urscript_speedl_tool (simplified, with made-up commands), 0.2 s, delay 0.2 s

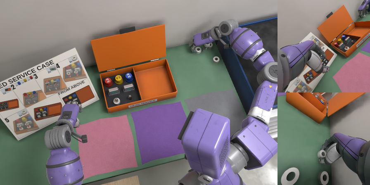R 278 1280 823, 0 99 11, -100 0 1, 25, tips 15 26 124, 24 66 125, 7 65 125, -10 41 58. L -273 1097 391, 0 98 17, -1 17 -98, 37, tips 15 -20 124, 21 -73 126, 4 -73 125, -12 -73 121. Base. Camera 1300, -2 91 41, 100 3 0

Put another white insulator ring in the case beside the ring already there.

right: speedl(in_tool([0.033, 0.020, -0.143, 0.00, 0.00, 0.00]), a=5)
right: rq_move(228)
right: set_thumb([0.000, 0.005, -0.004])
right: set_index([0.000, 0.000, 0.000])
right: set_middle([0.000, 0.000, 0.000])
right: set_ring([0.000, 0.000, 0.000])
left: speedl(in_tool([0.000, 0.000, 0.000, 0.00, 0.00, 0.00]), a=5)
left: rq_move(156)
left: set_thumb([0.000, 0.000, 0.000])
left: set_index([0.000, 0.000, 0.000])
left: set_middle([0.000, 0.000, 0.000])
left: set_ring([0.000, 0.000, 0.000])
set_base([0.000, 0.000, 0.00])
